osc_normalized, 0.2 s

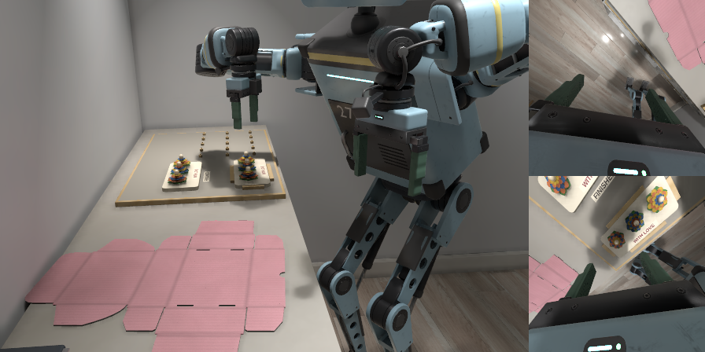R 365 -189 195, -1 0 -100, -87 -49 1, 80. L 450 394 214, 0 0 -100, 0 -100 0, 110. Base. Camera 1040 923 491, -52 -79 -33, -83 56 -2

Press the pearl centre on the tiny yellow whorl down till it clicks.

done
